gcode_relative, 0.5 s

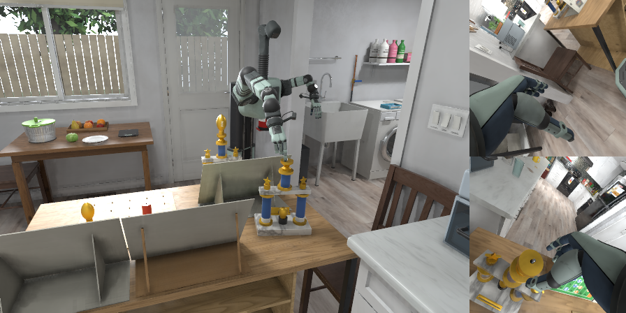R 598 -592 1110, 16 12 -98, 63 -77 1, 43, tips 12 1 105, 13 77 105, 5 36 62, -8 34 55. L 218 400 1048, 0 1 -100, -77 64 0, 81, tips 13 10 103, 18 -89 104, 3 -90 105, -11 -90 102. Base. Camera 1177 -1546 1507, -62 71 -34, 75 66 1

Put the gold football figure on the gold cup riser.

T1 G91 G1 X-1.5 Y-0.6 Z2.8 A0.0 B0.0 C0.0 S43.2
T2 G91 G1 X-0.1 Y0.0 Z0.0
